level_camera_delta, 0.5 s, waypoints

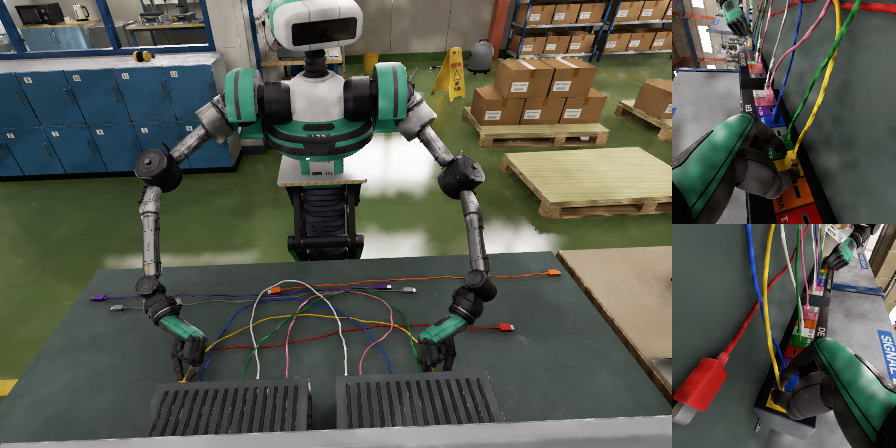R -363 753 466, -2 58 -81, 100 0 -2, 0, tips 16 35 124, 17 52 125, 7 45 63, -10 43 56, -22 42 51. L 196 748 451, -1 70 -71, 100 3 1, 7, tips 19 -32 124, 15 -62 126, 7 -45 63, -10 -43 56, -22 -42 51. Base. Camera 795, -2 59 81, 100 3 0

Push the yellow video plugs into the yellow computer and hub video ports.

R497498486499500500500t501521492i504482491m500500500r500499501l501500501 L500501500500500500493t504483494i503518494m500500500r500500500l501500500 B500500500
